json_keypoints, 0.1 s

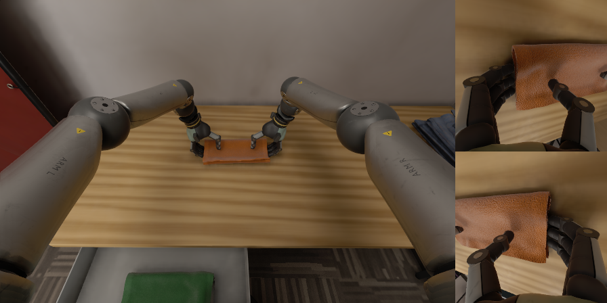R 707 -145 808, 0 31 -95, 0 -95 -31, 58, tips 0 -39 145, 23 36 146, 0 37 146, -23 37 146. L 703 78 808, 0 -32 -95, 0 -95 32, 58, tips 0 39 145, 23 -36 146, 0 -36 146, -23 -36 146. Base. Head 0 49. Camera 134 0 1442, 66 0 -75, 0 -100 0
{"right": {"points": [706.6, -182.0, 922.0, 706.7, -107.4, 820.2, 706.8, -181.7, 795.8], "thumb": [0.0, -39.2, 144.7], "index": [23.0, 36.5, 146.2], "middle": [0.0, 36.7, 146.1], "ring": [-23.0, 36.5, 146.1]}, "left": {"points": [702.2, 115.7, 922.0, 702.6, 40.9, 820.4, 702.6, 114.5, 795.9], "thumb": [0.0, 39.1, 145.1], "index": [23.0, -36.4, 146.3], "middle": [0.0, -36.1, 146.3], "ring": [-23.0, -36.2, 146.2]}, "base": [0.0, 0.0, 0.000], "head": [0.001, 0.850]}

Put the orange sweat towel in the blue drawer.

{"right": {"points": [706.2, -179.8, 918.8, 706.0, -108.6, 816.2, 706.2, -174.3, 794.1], "thumb": [0.0, -34.2, 144.7], "index": [23.0, 31.4, 146.2], "middle": [0.0, 31.7, 146.1], "ring": [-23.0, 31.5, 146.1]}, "left": {"points": [702.9, 113.1, 919.5, 703.1, 41.8, 817.1, 703.1, 106.7, 794.9], "thumb": [0.0, 34.1, 145.1], "index": [23.0, -31.4, 146.3], "middle": [0.0, -31.1, 146.3], "ring": [-23.0, -31.2, 146.2]}, "base": [-0.1, 0.2, 0.000], "head": [0.001, 0.852]}
